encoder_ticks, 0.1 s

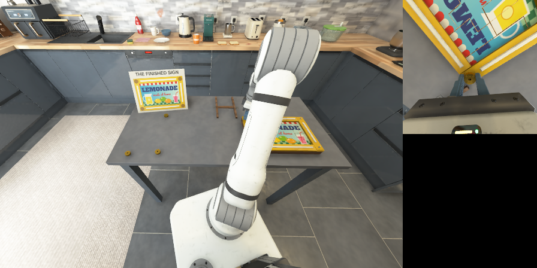R joints 36 25 104 0 51 103, 476 -307 56, 0 -1 -100, -65 76 0, 26. Torso joints 448. Base. Head -18 50. Camera -3 126 595, 61 -20 -77, -31 -95 0
2461,2336,3229,2043,2626,3222,26,448,0,0,2048,1845,2618

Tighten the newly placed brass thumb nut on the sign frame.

2461,2336,3229,2044,2628,3557,0,448,0,0,2048,1846,2618
